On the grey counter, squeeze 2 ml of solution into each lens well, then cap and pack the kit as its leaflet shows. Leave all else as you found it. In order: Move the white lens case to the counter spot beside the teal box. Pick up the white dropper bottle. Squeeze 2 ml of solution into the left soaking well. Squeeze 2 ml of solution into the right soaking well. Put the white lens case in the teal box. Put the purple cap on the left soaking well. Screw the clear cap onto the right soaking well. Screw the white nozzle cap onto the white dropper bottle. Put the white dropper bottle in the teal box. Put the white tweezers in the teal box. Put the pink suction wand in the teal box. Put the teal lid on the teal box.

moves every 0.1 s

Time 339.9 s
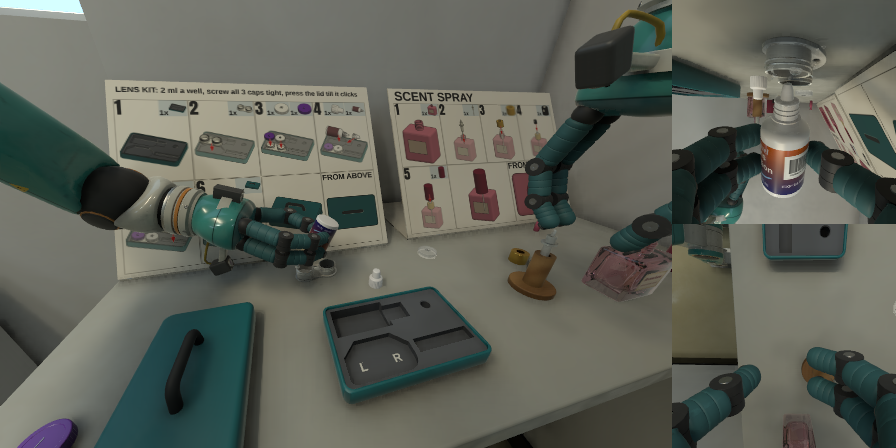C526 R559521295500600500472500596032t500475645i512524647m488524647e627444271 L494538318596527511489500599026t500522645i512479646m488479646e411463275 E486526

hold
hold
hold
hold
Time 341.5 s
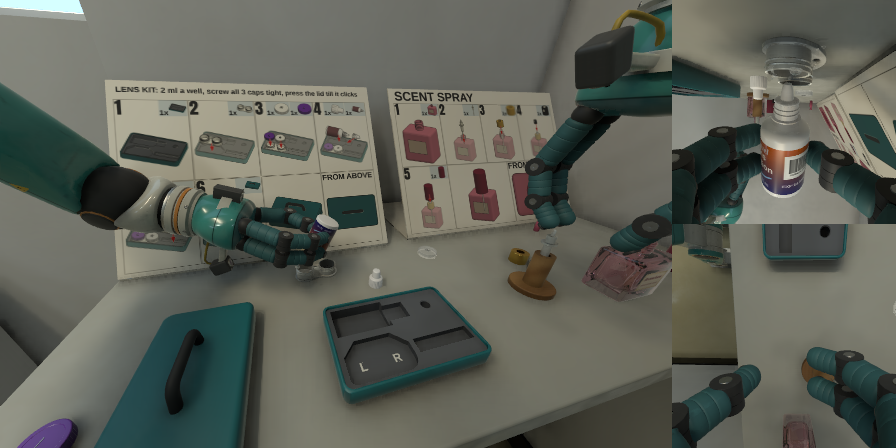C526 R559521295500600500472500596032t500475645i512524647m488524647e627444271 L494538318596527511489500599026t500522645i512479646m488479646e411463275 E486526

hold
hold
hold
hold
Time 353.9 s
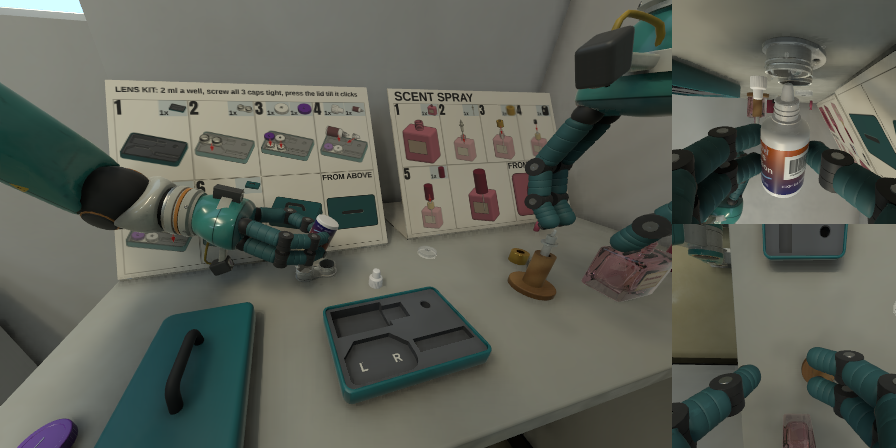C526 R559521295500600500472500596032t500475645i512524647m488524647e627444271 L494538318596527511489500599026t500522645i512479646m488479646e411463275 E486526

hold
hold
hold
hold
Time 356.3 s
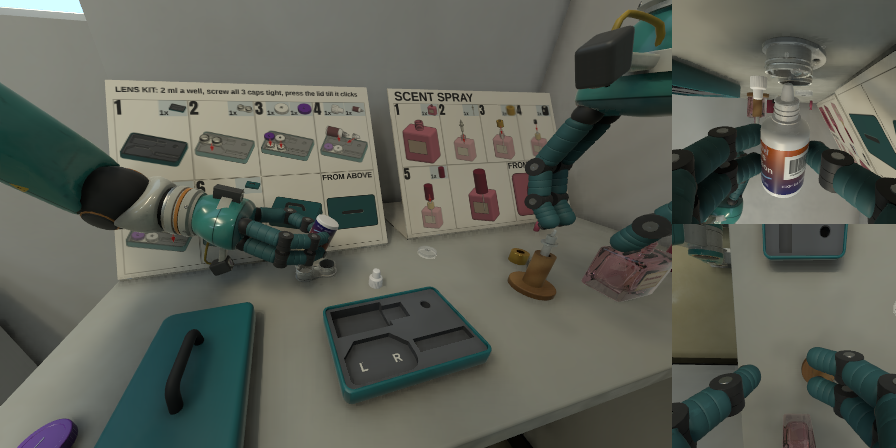C526 R559521295500600500472500596032t500475645i512524647m488524647e627444271 L494538318596527511489500599026t500522645i512479646m488479646e411463275 E486526

hold
hold
hold
hold
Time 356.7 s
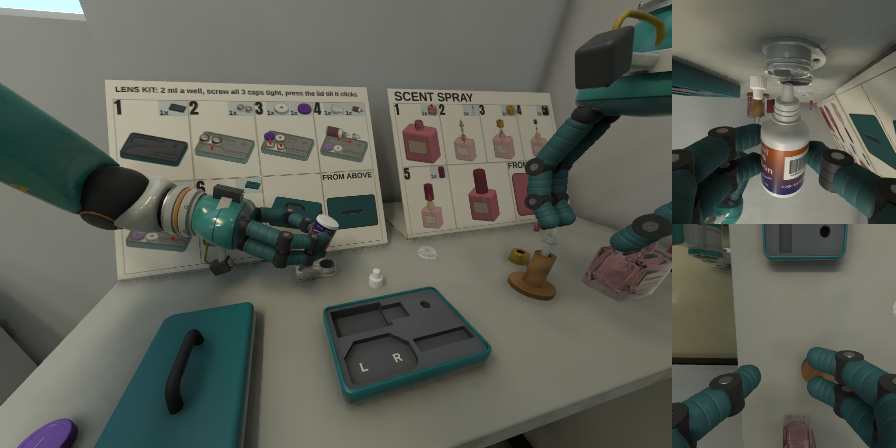C526 R559521295500600500472500596032t500475645i512524647m488524647e627444271 L494538318596527511489500599026t500522645i512479646m488479646e411463275 E486526

hold
hold
hold
hold
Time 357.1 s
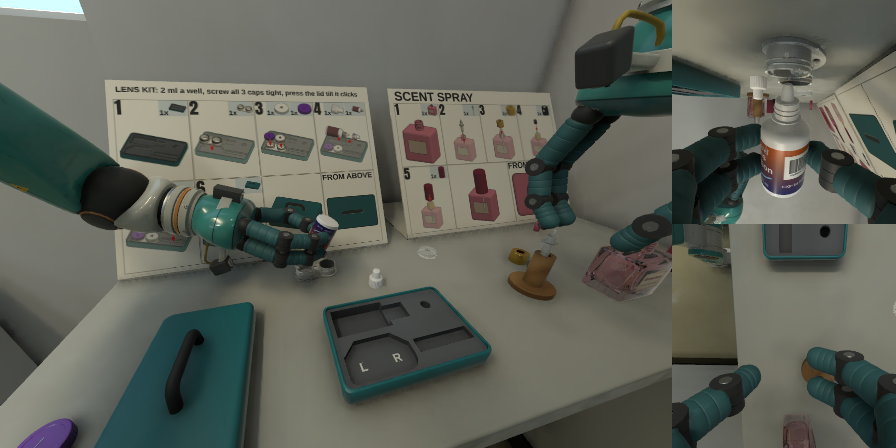C526 R559521295500600500472500596032t500475645i512524647m488524647e627444271 L494538318596527511489500599026t500522645i512479646m488479646e411463275 E486526

hold
hold
hold
hold
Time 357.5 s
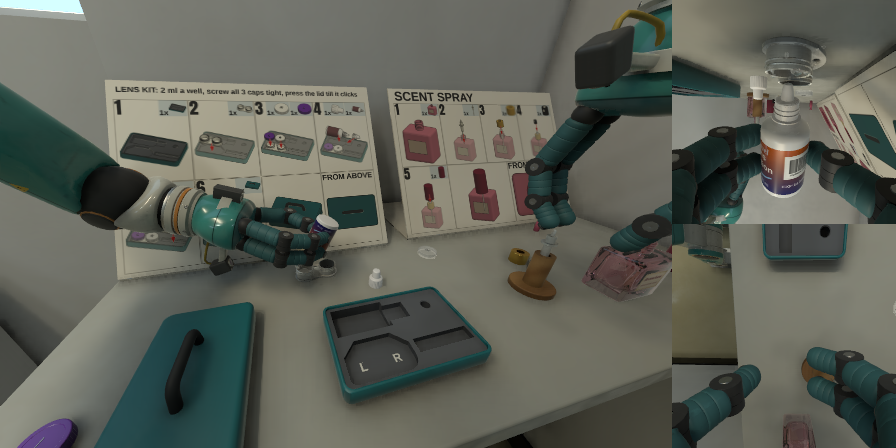C526 R559521295500600500472500596032t500475645i512524647m488524647e627444271 L494538318596527511489500599026t500522645i512479646m488479646e411463275 E486526

hold
hold
hold
hold
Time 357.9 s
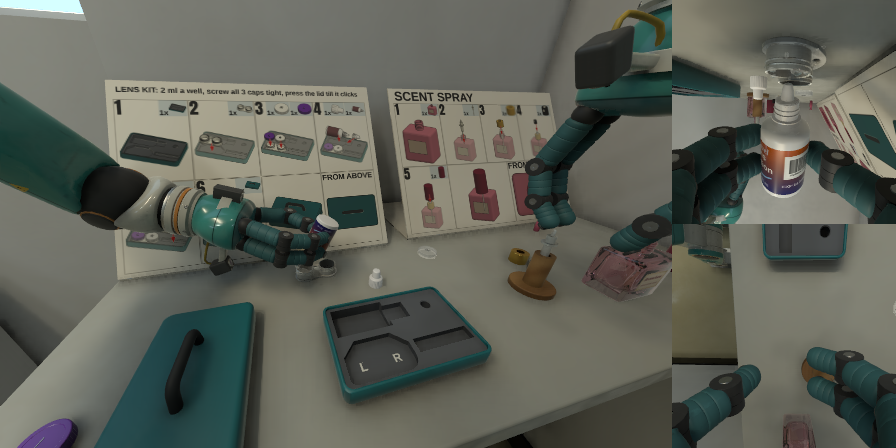C526 R559521295500600500472500596032t500475645i512524647m488524647e627444271 L494538318596527511489500599026t500522645i512479646m488479646e411463275 E486526

hold
hold
hold
hold
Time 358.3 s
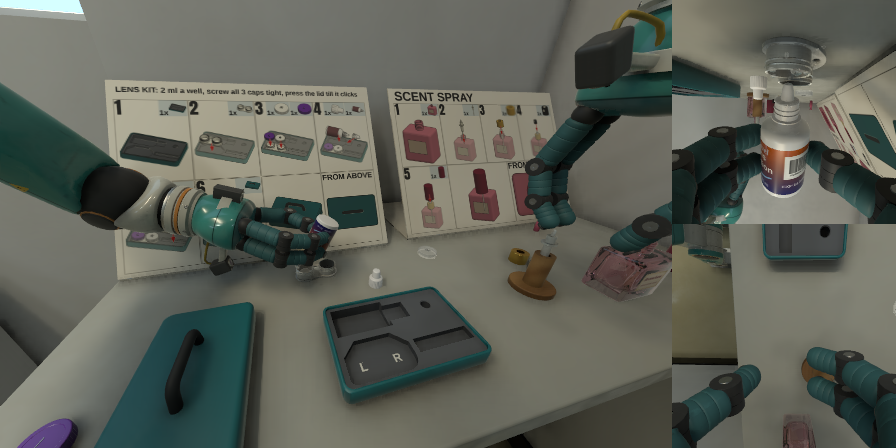C526 R559521295500600500472500596032t500475645i512524647m488524647e627444271 L494538318596527511489500599026t500522645i512479646m488479646e411463275 E486526

hold
hold
hold
hold
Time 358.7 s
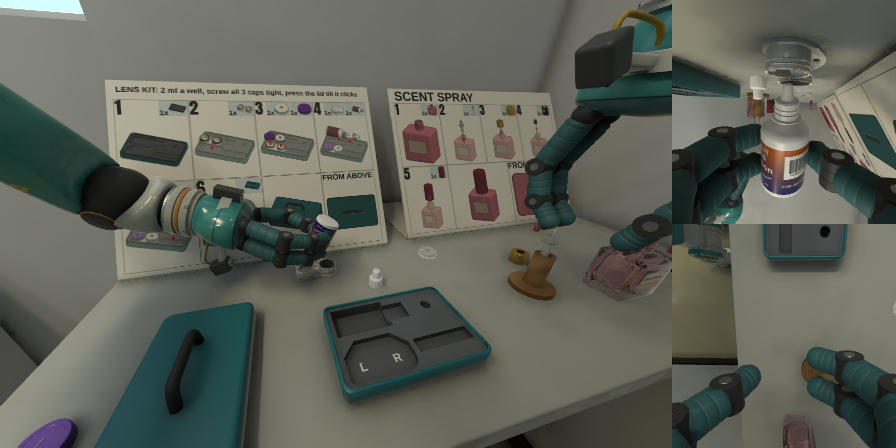C526 R559521295500600500472500596032t500475645i512524647m488524647e627444271 L494538318596527511489500599026t500522645i512479646m488479646e411463275 E486526

hold
hold
hold
hold
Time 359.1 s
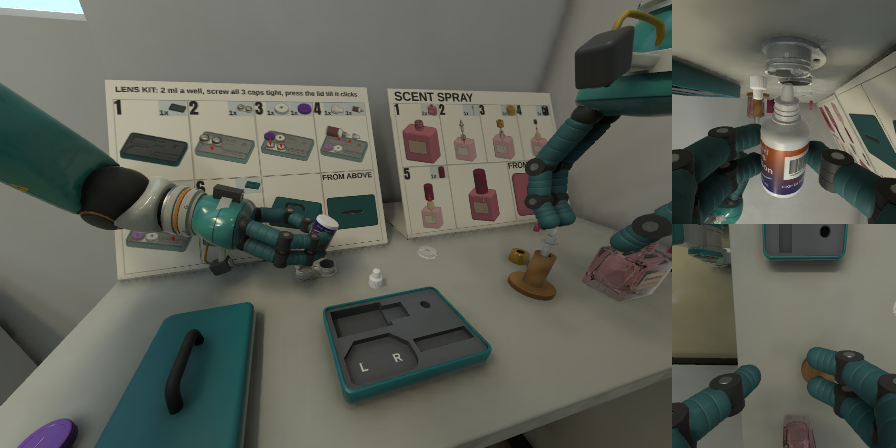C526 R559521295500600500472500596032t500475645i512524647m488524647e627444271 L494538318596527511489500599026t500522645i512479646m488479646e411463275 E486526

hold
hold
hold
hold
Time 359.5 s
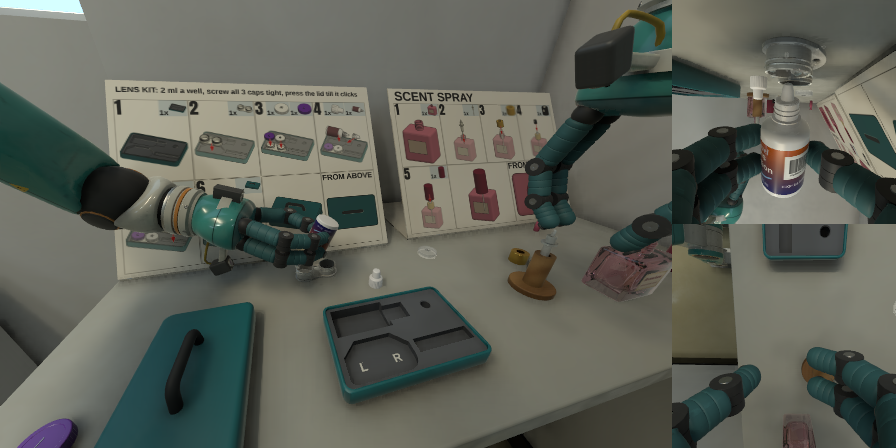C526 R559521295500600500472500596032t500475645i512524647m488524647e627444271 L494538318596527511489500599026t500522645i512479646m488479646e411463275 E486526

hold
hold
hold
hold
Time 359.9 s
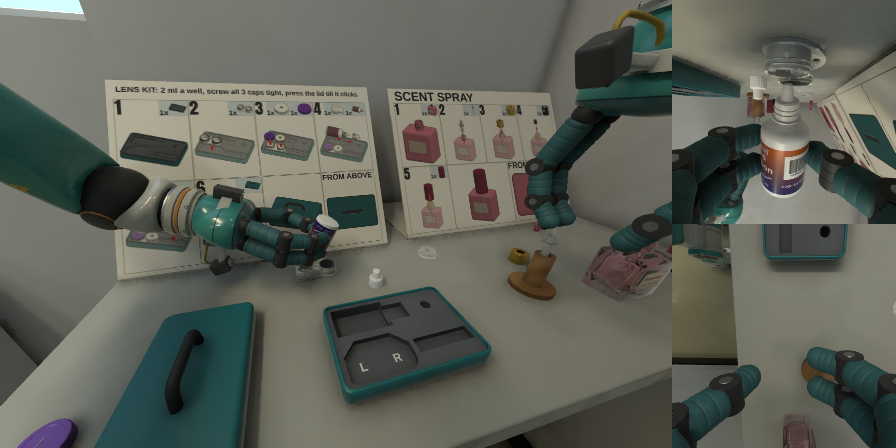C526 R559521295500600500472500596032t500475645i512524647m488524647e627444271 L494538318596527511489500599026t500522645i512479646m488479646e411463275 E486526

hold
hold
hold
hold
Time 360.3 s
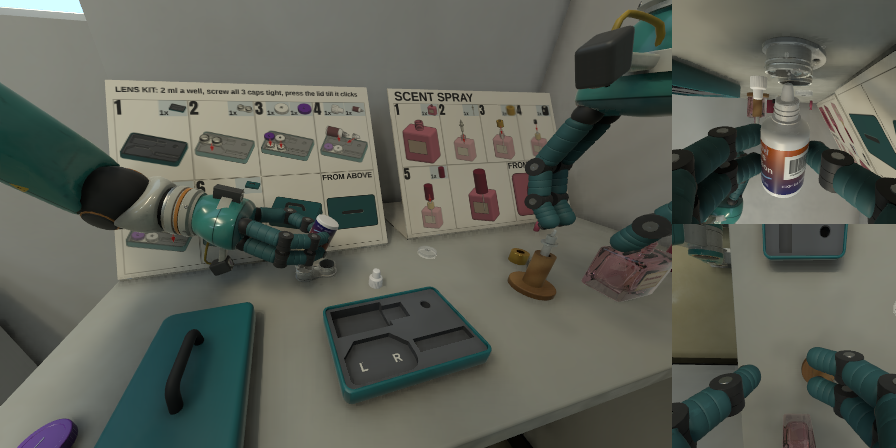C526 R559521295500600500472500596032t500475645i512524647m488524647e627444271 L494538318596527511489500599026t500522645i512479646m488479646e411463275 E486526

hold
hold
hold
hold
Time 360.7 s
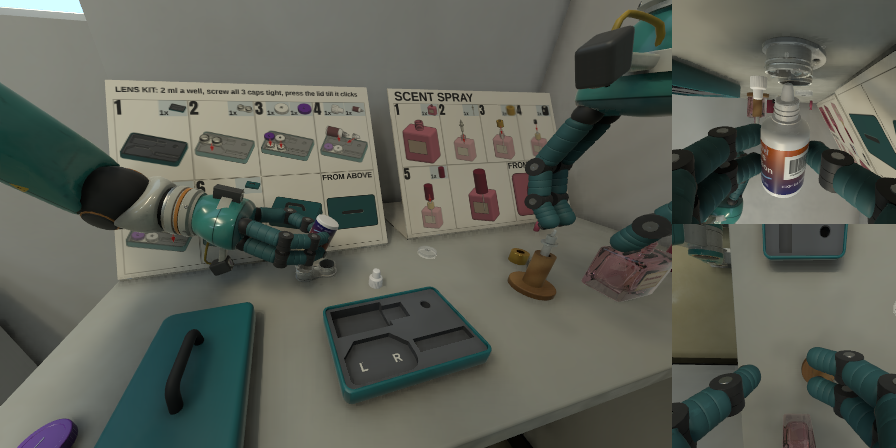C526 R559521295500600500472500596032t500475645i512524647m488524647e627444271 L494538318596527511489500599026t500522645i512479646m488479646e411463275 E486526

hold
hold
hold
hold
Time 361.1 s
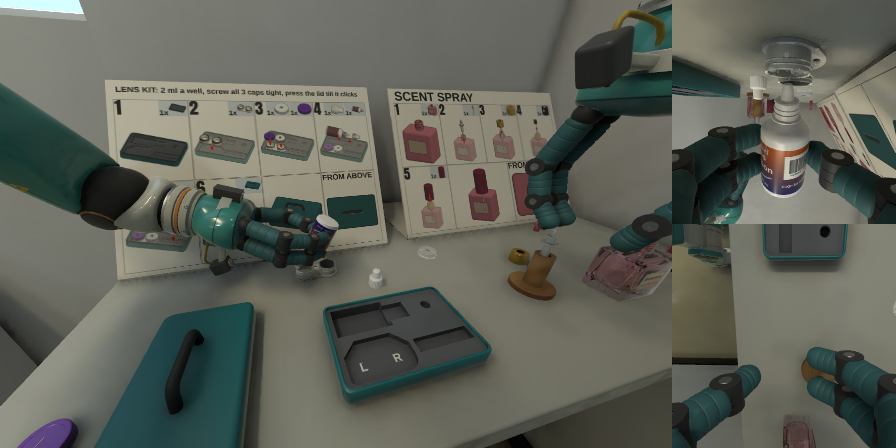C526 R559521295500600500472500596032t500475645i512524647m488524647e627444271 L494538318596527511489500599026t500522645i512479646m488479646e411463275 E486526

hold
hold
hold
hold
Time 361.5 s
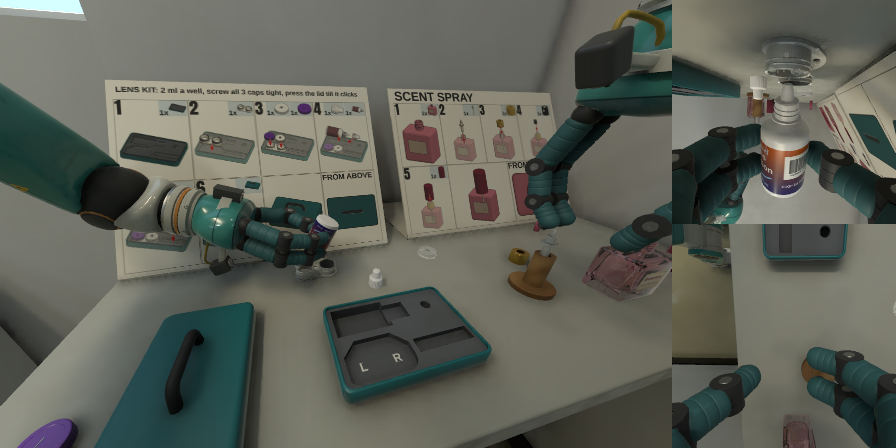C526 R559521295500600500472500596032t500475645i512524647m488524647e627444271 L494538318596527511489500599026t500522645i512479646m488479646e411463275 E486526

hold
hold
hold
hold
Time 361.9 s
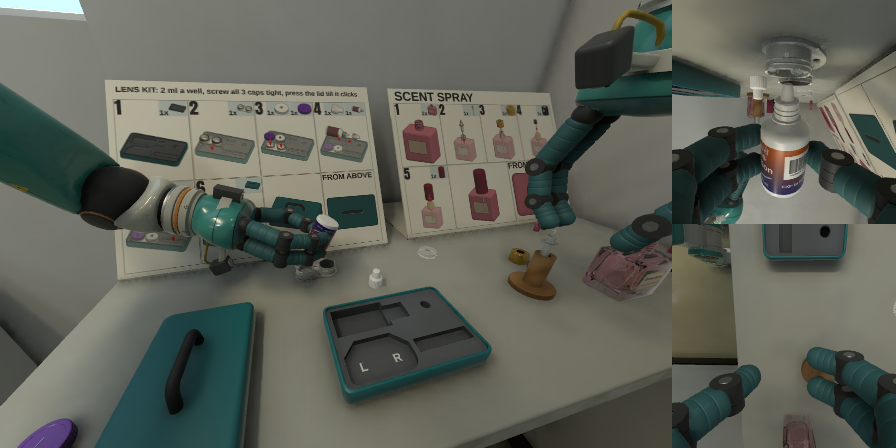C526 R559521295500600500472500596032t500475645i512524647m488524647e627444271 L494538318596527511489500599026t500522645i512479646m488479646e411463275 E486526

hold
hold
hold
hold
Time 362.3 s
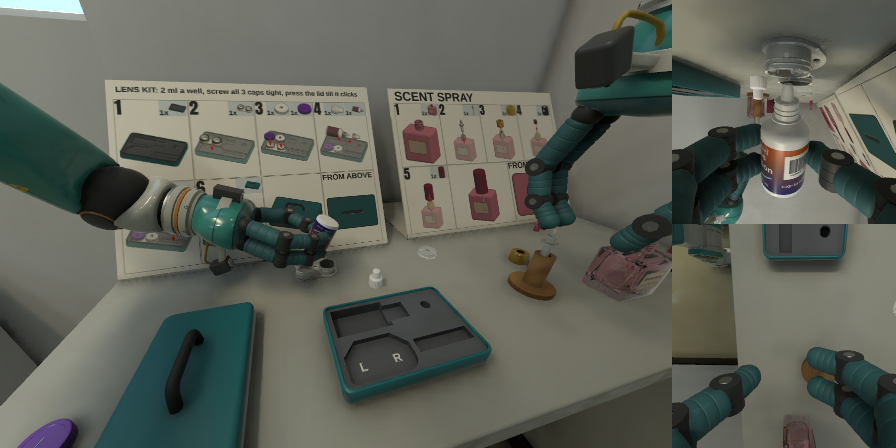C526 R559521295500600500472500596032t500475645i512524647m488524647e627444271 L494538318596527511489500599026t500522645i512479646m488479646e411463275 E486526

hold
hold
hold
hold
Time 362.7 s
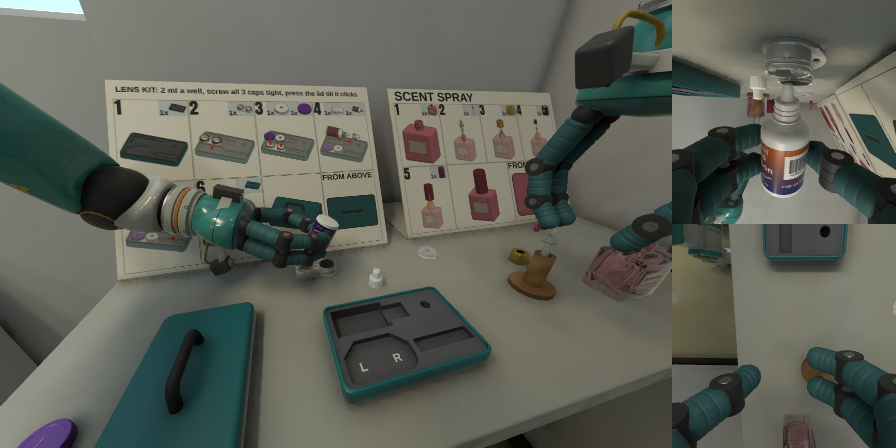C526 R559521295500600500472500596032t500475645i512524647m488524647e627444271 L494538318596527511489500599026t500522645i512479646m488479646e411463275 E486526

hold
hold
hold
hold
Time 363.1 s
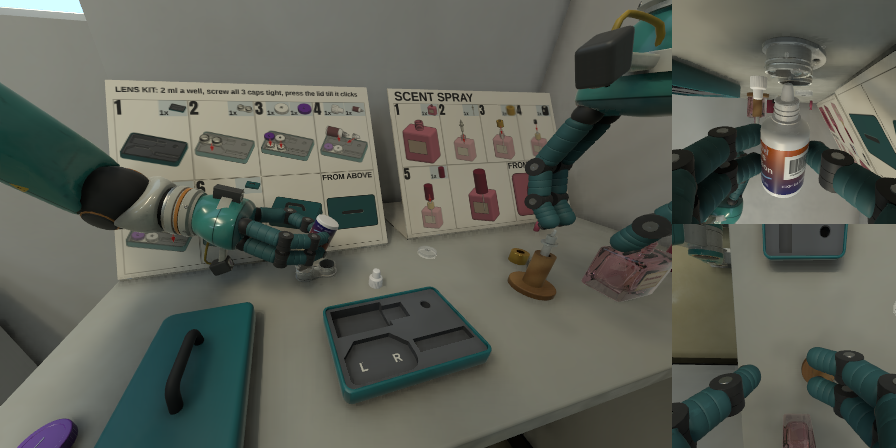C526 R559521295500600500472500596032t500475645i512524647m488524647e627444271 L494538318596527511489500599026t500522645i512479646m488479646e411463275 E486526

hold
hold
hold
hold
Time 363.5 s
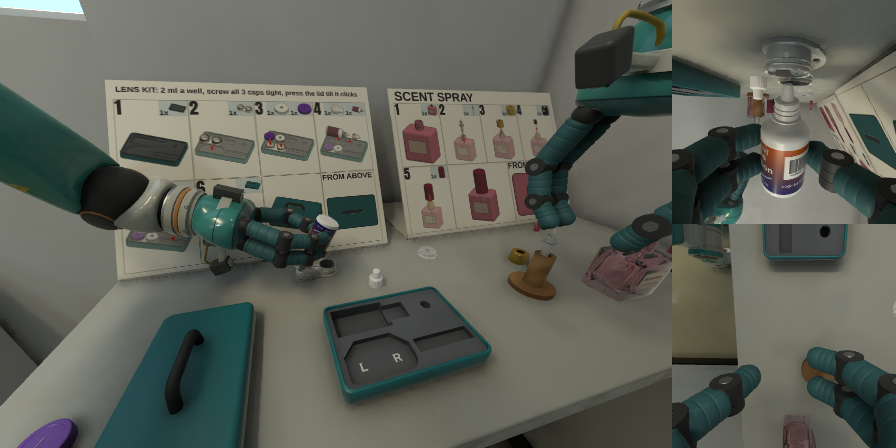C526 R559521295500600500472500596032t500475645i512524647m488524647e627444271 L494538318596527511489500599026t500522645i512479646m488479646e411463275 E486526

hold
hold
hold
hold
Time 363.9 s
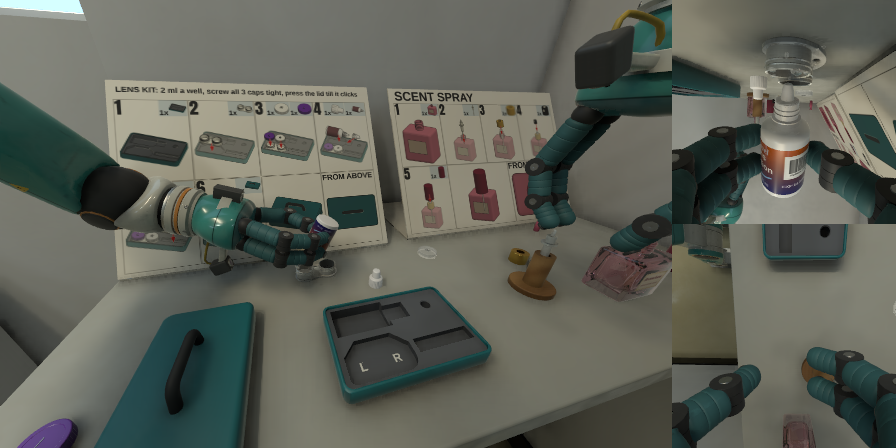C526 R559521295500600500472500596032t500475645i512524647m488524647e627444271 L494538318596527511489500599026t500522645i512479646m488479646e411463275 E486526

hold
hold
hold
hold
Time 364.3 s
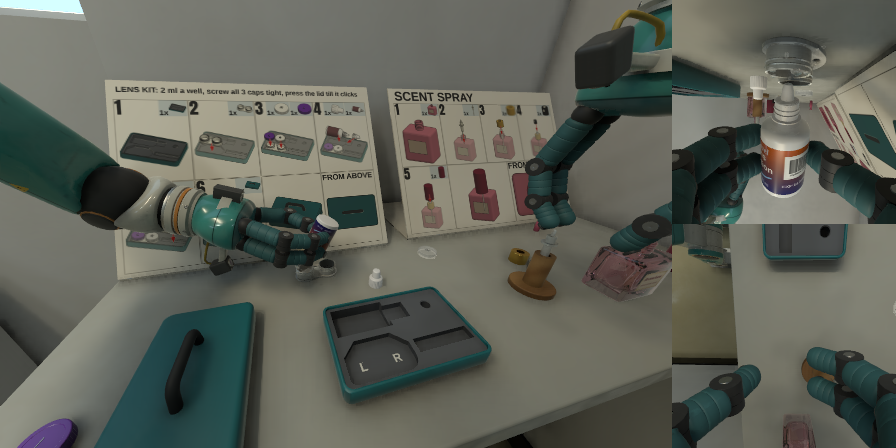C526 R559521295500600500472500596032t500475645i512524647m488524647e627444271 L494538318596527511489500599026t500522645i512479646m488479646e411463275 E486526

hold
hold
hold
hold
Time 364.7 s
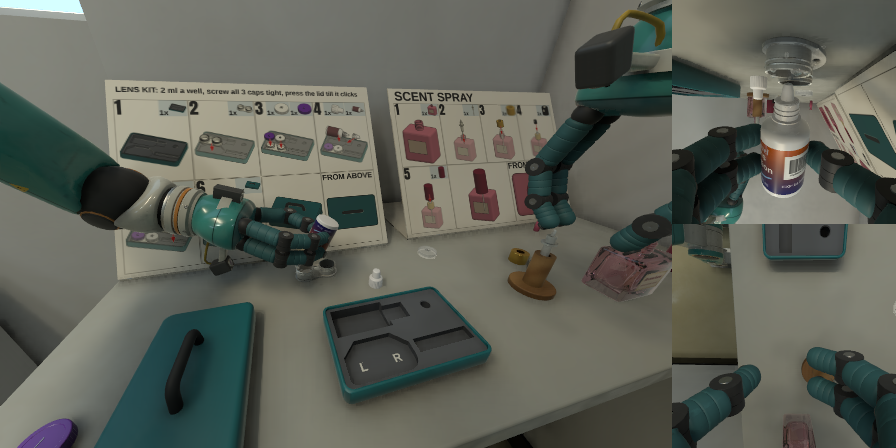C526 R559521295500600500472500596032t500475645i512524647m488524647e627444271 L494538318596527511489500599026t500522645i512479646m488479646e411463275 E486526

hold
hold
hold
hold
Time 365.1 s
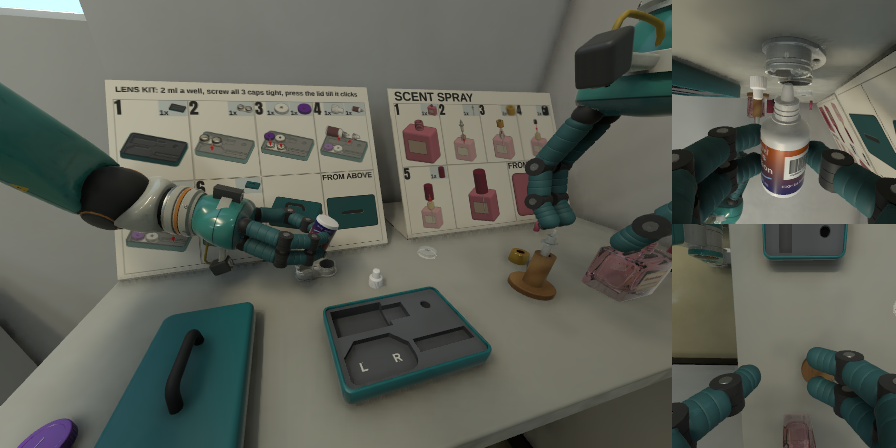C526 R559521295500600500472500596032t500475645i512524647m488524647e627444271 L494538318596527511489500599026t500522645i512479646m488479646e411463275 E486526

hold
hold
hold
hold
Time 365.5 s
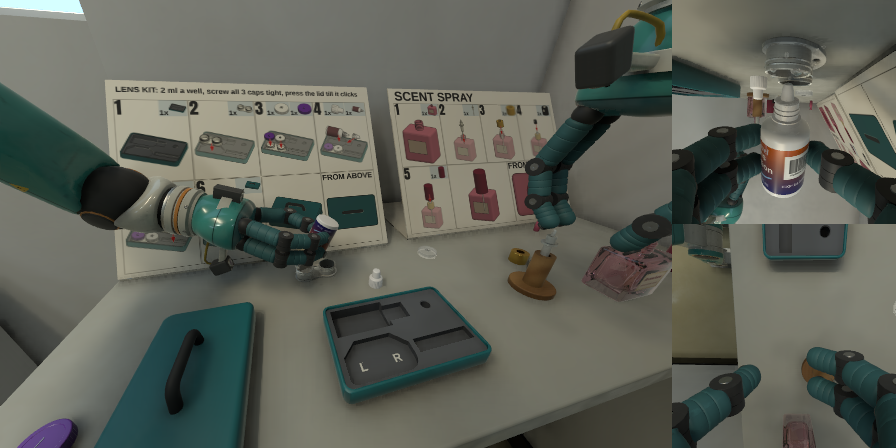C526 R559521295500600500472500596032t500475645i512524647m488524647e627444271 L494538318596527511489500599026t500522645i512479646m488479646e411463275 E486526

hold
hold
hold
hold
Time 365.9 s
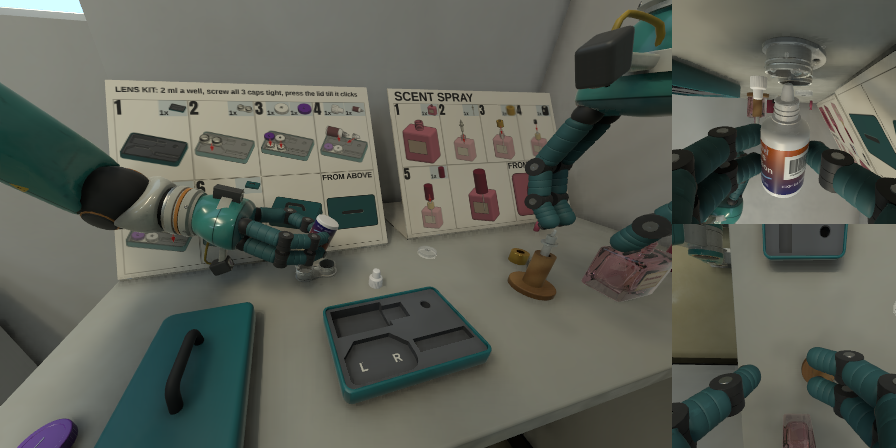C526 R559521295500600500472500596032t500475645i512524647m488524647e627444271 L494538318596527511489500599026t500522645i512479646m488479646e411463275 E486526

hold
hold
hold
hold
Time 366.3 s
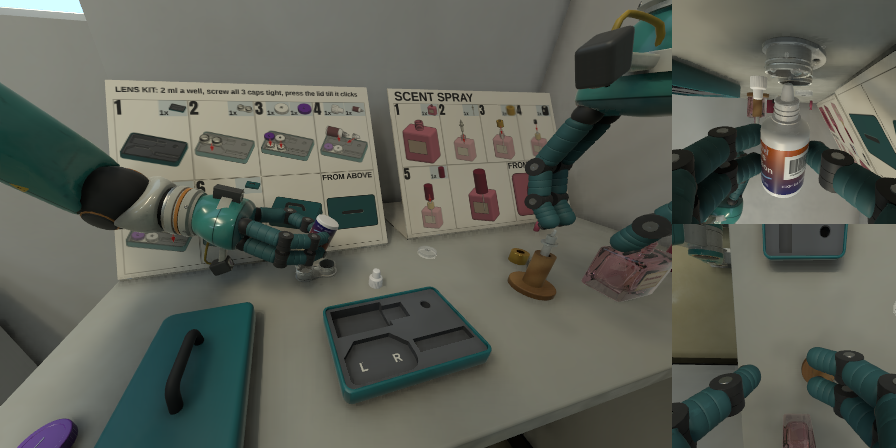C526 R559521295500600500472500596032t500475645i512524647m488524647e627444271 L494538318596527511489500599026t500522645i512479646m488479646e411463275 E486526

hold
hold
hold
hold
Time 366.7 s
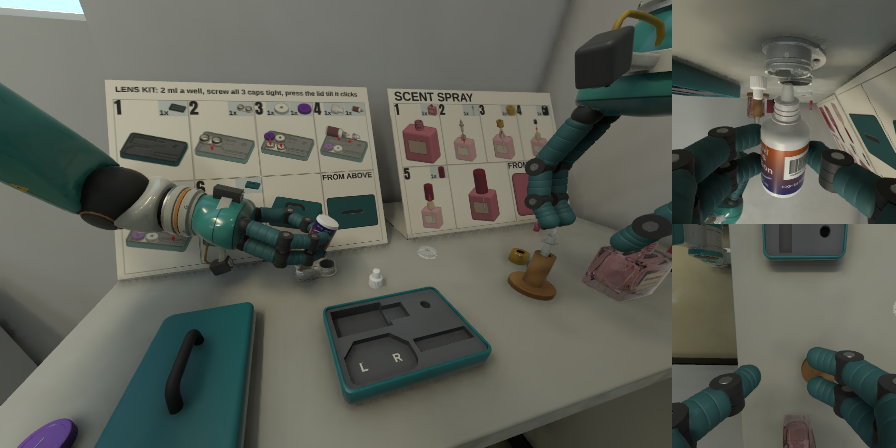C526 R559521295500600500472500596032t500475645i512524647m488524647e627444271 L494538318596527511489500599026t500522645i512479646m488479646e411463275 E486526

hold
hold
hold
hold
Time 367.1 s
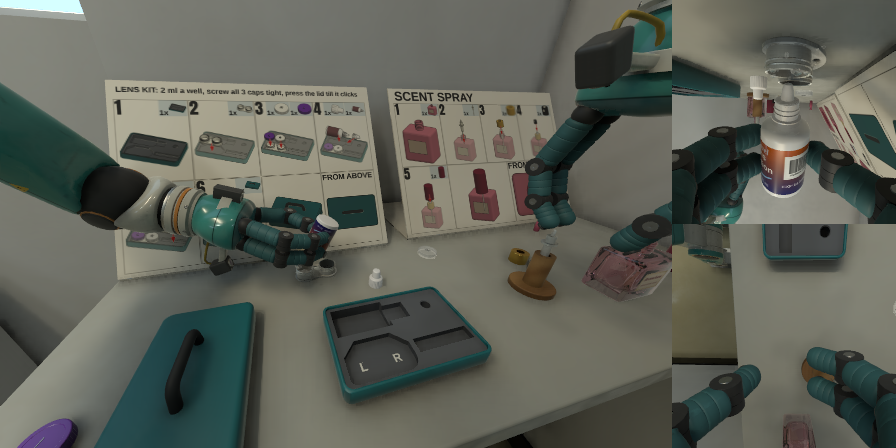C526 R559521295500600500472500596032t500475645i512524647m488524647e627444271 L494538318596527511489500599026t500522645i512479646m488479646e411463275 E486526

hold
hold
hold
hold
